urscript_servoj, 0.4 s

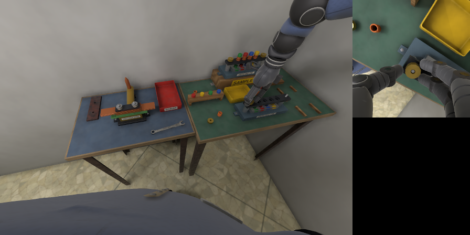R joints 134 34 -135 124 -57 20 -155, 637 -203 108, 0 -1 -100, 84 -55 0, 28, tips 0 -26 177, 15 25 178, -15 24 178. Torso joints 548. Base. Camera 127 15 555, 57 16 -80, 27 -96 0
servoj([2.3462, 0.5853, -2.3640, 2.1633, -0.9927, 0.3545, -2.7087])
rq_move(208)
set_thumb([0.000, -0.026, 0.177])
set_index([0.015, 0.025, 0.178])
set_middle([-0.015, 0.024, 0.178])
set_torso([0.548])
set_base([0.000, 0.000, 0.0000])

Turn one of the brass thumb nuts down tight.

servoj([2.3363, 0.5974, -2.3446, 2.1632, -1.0120, 0.3523, -2.7046])
rq_move(224)
set_thumb([0.000, -0.021, 0.177])
set_index([0.015, 0.021, 0.178])
set_middle([-0.015, 0.018, 0.178])
set_torso([0.547])
set_base([0.000, 0.000, 0.0002])
